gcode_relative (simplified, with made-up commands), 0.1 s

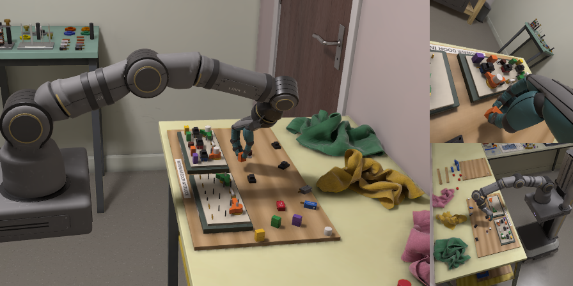R 553 66 60, 0 0 -100, -46 89 0, 7, tips 13 30 104, 17 50 105, 3 49 105. Base. Camera 169 -1134 676, 23 88 -43, 97 -23 4

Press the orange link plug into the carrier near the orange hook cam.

G91 G1 X-3.6 Y-4.7 Z6.3 A0.4 B-0.2 C-3.6 S0.0
